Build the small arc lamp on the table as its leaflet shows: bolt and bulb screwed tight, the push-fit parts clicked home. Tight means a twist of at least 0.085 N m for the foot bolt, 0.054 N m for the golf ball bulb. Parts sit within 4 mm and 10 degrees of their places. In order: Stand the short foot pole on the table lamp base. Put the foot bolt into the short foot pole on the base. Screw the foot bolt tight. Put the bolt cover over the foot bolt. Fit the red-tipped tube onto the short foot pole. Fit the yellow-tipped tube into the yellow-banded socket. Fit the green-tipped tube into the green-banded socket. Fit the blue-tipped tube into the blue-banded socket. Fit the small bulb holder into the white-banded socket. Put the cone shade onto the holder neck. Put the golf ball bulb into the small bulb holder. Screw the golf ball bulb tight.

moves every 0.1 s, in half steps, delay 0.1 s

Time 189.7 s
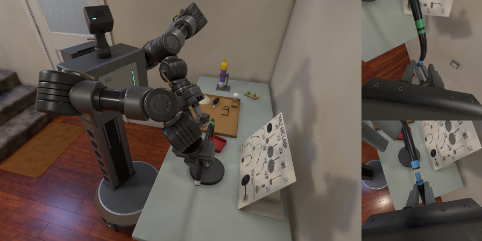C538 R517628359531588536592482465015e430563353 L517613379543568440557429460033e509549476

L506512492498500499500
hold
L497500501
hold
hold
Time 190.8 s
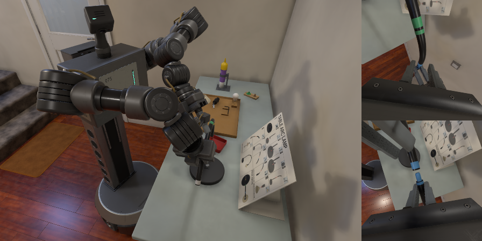C538 R517628359531588536592482465015e430563354 L519616376543567440557428460033e510552473

L518526478
L508514489
L502504496
hold
R500500500 L499498502500500500467
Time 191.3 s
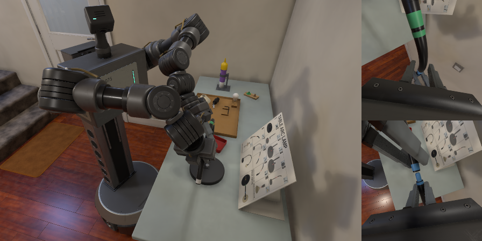C538 R518627360530589536592483466015e431562355 L522621372543568441557429459033e511557469

L500500500
hold
hold
hold
hold
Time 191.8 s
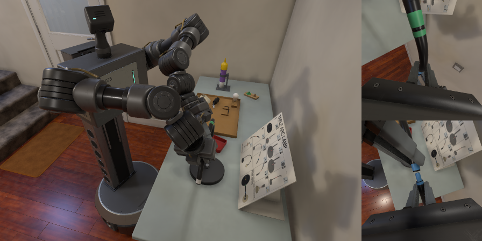C538 R518627360530589536592483466015e431562355 L522621372543568441557429460015e511557469

hold
R502498505
R502496510
R502496513
R502496510
hold
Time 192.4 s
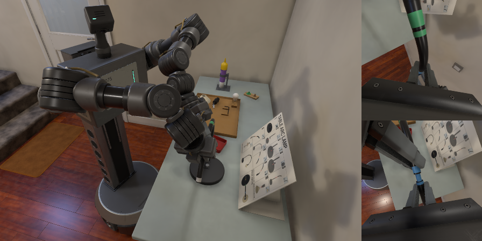C538 R518627361530589536592483466015e431562355 L522621372543568440557429460015e511557469

hold
hold
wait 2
R502496510
R504494518
R507492522501500498500 L500502496500502500500
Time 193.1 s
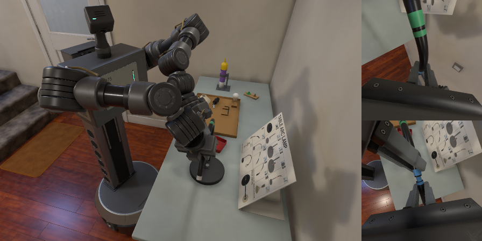C538 R518626363530588536592483466015e431562355 L522621372543568440558429460015e511557469

R506494519 L498504490
R503496515504498497500 L499508486499504502500
R506494519505496498500 L497510480
R506492523 L497512476
R507492526505494498500 L495512475496506503500
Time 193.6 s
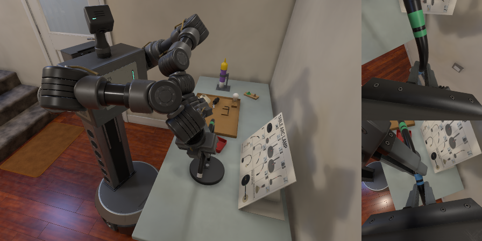C538 R519626364531588535592482465015e431562355 L523622371543568441558429460015e511558469

R507492526506494497500 L495512475
hold
L497512476499506502500
L497512476
hold
hold
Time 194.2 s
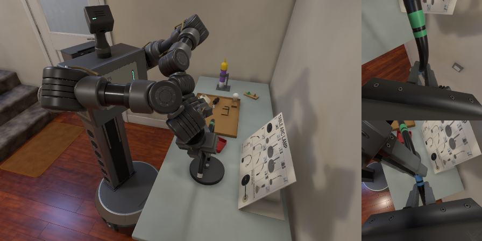C538 R519626365531588536592482465015e431562355 L523622371543568440558429460015e511558468

hold
R502494517503496499500 L496508482499504502500
R501496512 L496504486
R500496504500496500500 L495502493500502500500
R498498499499498502500 L496498498
R497500496 L496496503502500501500
R497500494497500501500 L497494505
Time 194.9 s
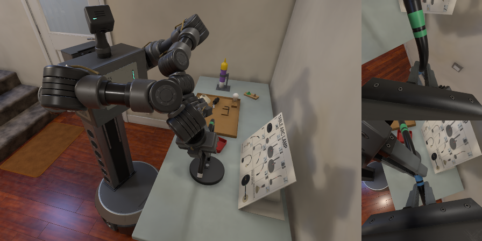C538 R519626365530588536592482466015e432561356 L522622371543567440557428461015e511558469

L497494505503500499500
R498502492
L497496505
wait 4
R498502495498500499500 L497498501
R499500497500500500520 L496500498502502501519
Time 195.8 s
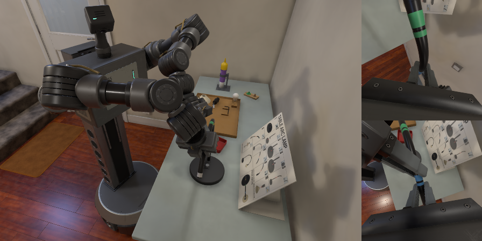C538 R519625365530588536592482466015e432561356 L522622372543567440557428461015e511557469

L496500498
hold
hold
L500500500
hold
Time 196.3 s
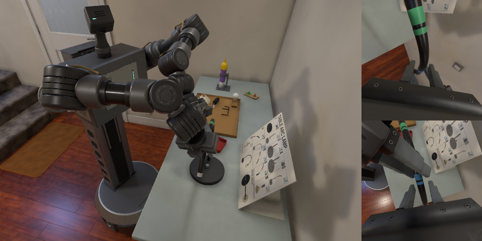C538 R519626365530588536592483466035e432561356 L522622371543568440557428460034e511558469

R498496499 L497496505
R490470490 L481472528501498503500
R480444478 L465448554498492508500
R476430473 L458448575492478523500
R477438479 L460470583487464541500
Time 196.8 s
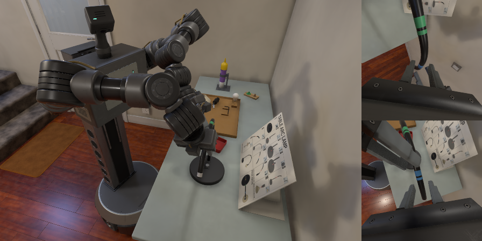C538 R517619362530588536592483466035e430558357 L518615378542569441561430463034e511553472

R489464487 L473494576484456551500
R498488495 L484510569484454555500e536500548
L492522566483454557500
L497526571482454556500
L504530582481456558500
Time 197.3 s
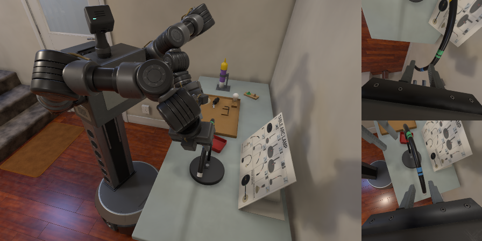C538 R515612359530588536592483466035e428554358 L512615396531577444593462499034e518551485

L513536591480460559500
L523542598480462559500
L525546602480462559512
L527548607479464561500e563586654
L527550612481464562500
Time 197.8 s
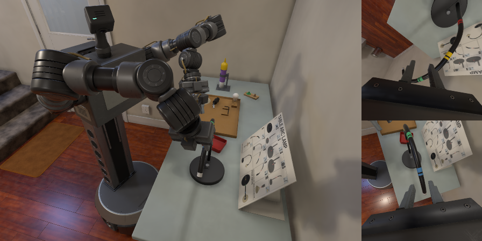C538 R515612360530588536592483466035e428554358 L516625419512578438593513535034e537565510

L528552619482468560500
L528554619484470560500
L529554620486472556500
L531554621489474555500
L528554621492474554500
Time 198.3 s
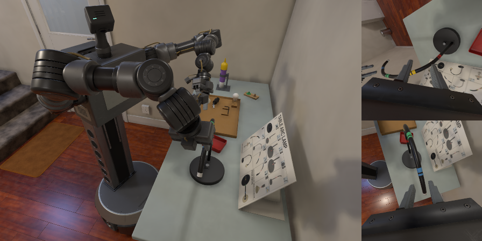C538 R515612360530588536592483466035e428554358 L524638448492569428561560551046e543590553

L528552621493476551500
L528552621497476548500
L530554622500478547500
L528554621503478545500
R501500498 L529554624504478543500
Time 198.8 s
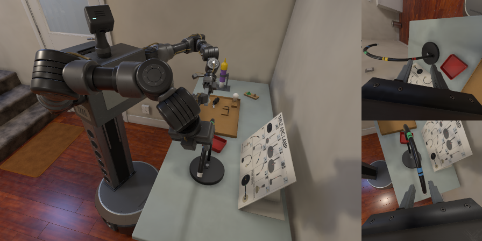C538 R514612360530588536592482466035e428554358 L531651478479560423519580557046e524606589

L528554626508476540500
L529552624511476540500
L530552627514474537500e449506536
L531552625516474533500e456506527
L534552624520472531500e469504520
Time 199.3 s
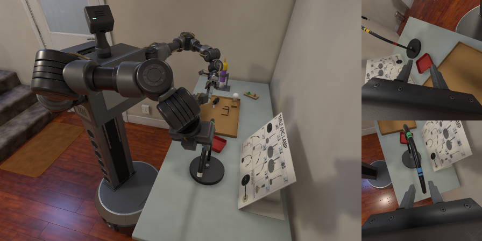C538 R515612360530588536592482466035e428554359 L539664510476559423479574563046e507609604

L536556628523470528500
L540554625526468523500
L543554627530466520500
L549552626532464517500
L552552627535462512500
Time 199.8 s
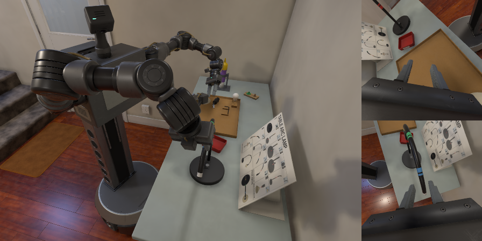C538 R515612360530588536592482466035e428554359 L549677542483569430446553566046e501608608

L553552626537460511500
L553556626538460509500
L548570609535464507500
L541584590529472504500
L525584552519484503500
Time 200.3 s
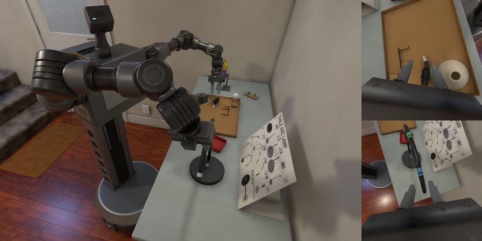C538 R514612360530588536592482466035e428554359 L560690569495584447424532557046e504607606

L512572520
L504544502504498500500
hold
hold
hold
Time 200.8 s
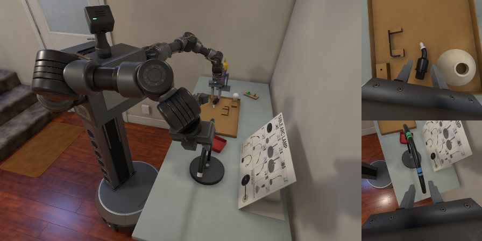C538 R515612359530588536592483466035e428554359 L563704576497589454419525553046e509610603

L501500498
hold
hold
hold
L502512496500502500500
L503524495501502498500
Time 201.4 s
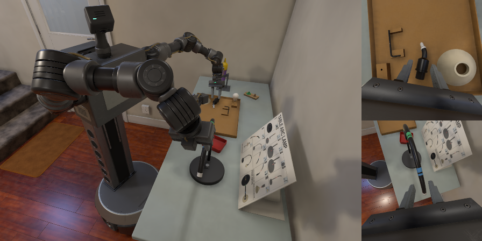C538 R515612360530589536592483466035e428554359 L563704576497589454420526554046e509610603

L503532495501502498500
L502532496
L501526498
L500520500500500500460
L500512500500502500460
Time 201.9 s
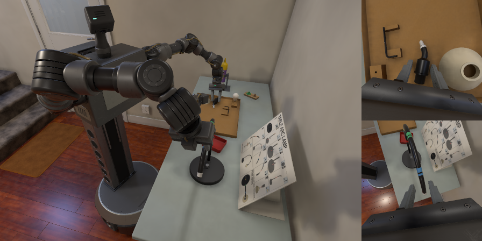C538 R515612360530589536592483466035e428554359 L564711575497589454420526555046e512612601

L500504500500502500460
L500500500500500500460
hold
hold
L499492502
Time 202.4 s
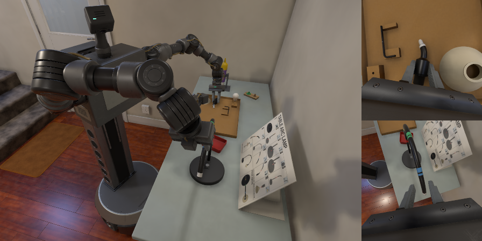C538 R515612359530588536592483466035e428554359 L564713575497589454421526555032e512612600

L500456500
L497416494
L485400465498498499500e455482533
L469412429494498499500e450490535
L459442394489496499500e453496529
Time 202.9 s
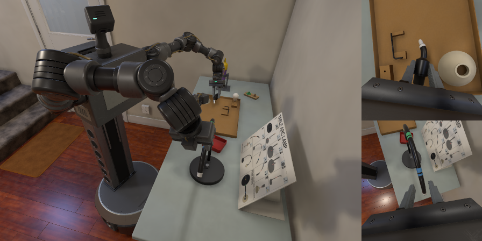C538 R515612360530589536592483466035e428554359 L563700573498589454420526554032e507609604

L452470377487496500500e463502519
L450486367487494500500
L450490365488494498500
L448488364486494497500
L449488362486494497500
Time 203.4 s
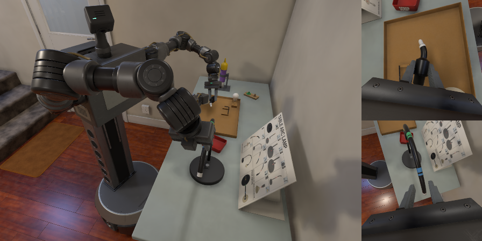C538 R515612360530589536592483466035e428554359 L553691547501585447419531549032e499609609

L452486364485494499500
L453488362485494499500
L455488363483492498500
L456486361483492498500
L458484362483492498500
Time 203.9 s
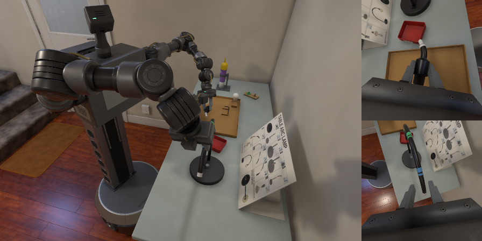C538 R515612360530589536592483466035e428554359 L540688511507578437417539540032e506610604

R496502500503502499500 L460484359483494498500
R479512500513518498500 L462484362483492498500e591514414
R462524500524536497500 L461484360483492498500
R450534501534550495500 L463482360482492495500
R449540502538558493500 L460484357482492495500
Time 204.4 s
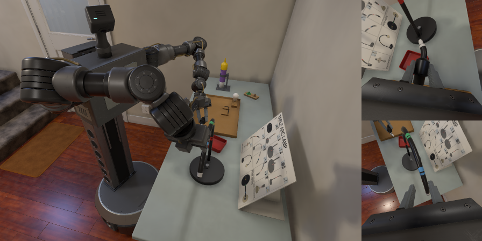C538 R512615360535585538588485454035e421558351 L530684477513568428416546528032e527613586

R459548510540560494500 L464482359481492497500
R468550517540560494500 L468482361480490499500e561546356
R478550520541560495500 L474482362480490496500e546550353
R482548517542560493500 L474482362480490496500
R485548515540558494500e443568472 L474482362480490496500
